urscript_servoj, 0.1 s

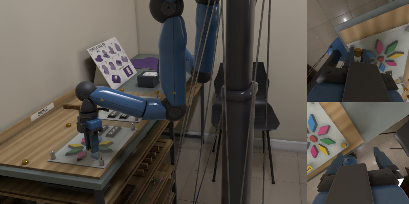R joints 35 1 122 0 -108 -20, 398 -437 972, 21 -15 -97, -27 -96 9, 94. L joints 30 -7 120 0 -112 37, 339 367 912, 1 0 -100, 92 -38 1, 24. Torso joints 747. Base. Camera -429 1335 1533, 43 -83 -35, -90 -44 -5
servoj([0.6085, 0.0169, 2.1214, -0.0021, -1.8821, -0.3441]) # right
rq_move(0) # right
servoj([0.5317, -0.1299, 2.0984, 0.0033, -1.9563, 0.6491]) # left
rq_move(191) # left
set_torso([0.747])
set_base([0.000, 0.000, 0.0000])

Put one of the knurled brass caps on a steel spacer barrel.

servoj([0.6058, 0.0179, 2.1197, -0.0036, -1.8818, -0.3423]) # right
servoj([0.5470, -0.2066, 2.1220, 0.0018, -1.9105, 0.6334]) # left
rq_move(212) # left
set_base([0.000, 0.000, 0.0004])
